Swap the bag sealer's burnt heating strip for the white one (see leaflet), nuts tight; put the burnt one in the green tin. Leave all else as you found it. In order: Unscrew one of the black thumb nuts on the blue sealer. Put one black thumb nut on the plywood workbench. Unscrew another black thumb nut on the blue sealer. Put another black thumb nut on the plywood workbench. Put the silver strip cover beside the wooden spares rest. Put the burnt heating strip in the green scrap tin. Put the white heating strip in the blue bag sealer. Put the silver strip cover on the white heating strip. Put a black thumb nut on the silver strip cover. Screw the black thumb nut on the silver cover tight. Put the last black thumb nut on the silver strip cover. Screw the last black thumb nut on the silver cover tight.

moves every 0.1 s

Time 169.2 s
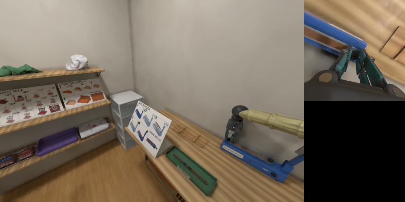C526 R649647392504600502430501571021e659560274

R500500499502553501500
R500500499502553501500
R500500499502553501500
R499500499502553501500
R499500499502553501500
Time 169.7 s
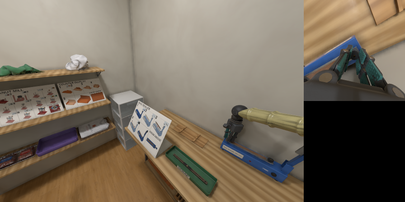C526 R648647392504600502522497598021e656555276

R499500499503553501500
R500500499503553501500
R500500499502553501500
R499500499502553501500
R499500499502553501500
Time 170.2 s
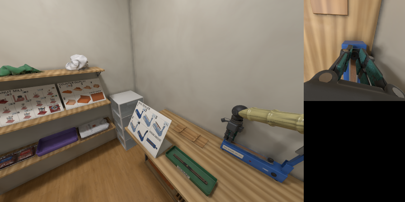C526 R648647392503600502594496535021e654550277

R499500499502553501500e492485504
R499500499502553500500
R499500499502553500500
R499500499502553501500
R500500498502553501500
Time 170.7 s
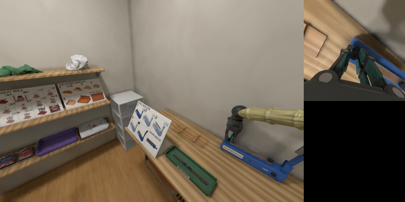C526 R648647392504600503580499441021e649543279

R499500498502553501500
R499500499502553501500
R499500499502554502500
R499500499502553502500e486485507
R500500499501536501500
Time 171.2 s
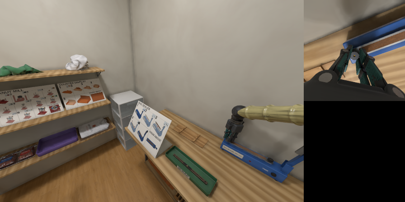C526 R648647392503600502497502400021e643536283

R499500499500515500500
hold
hold
R499499500500500500500
hold
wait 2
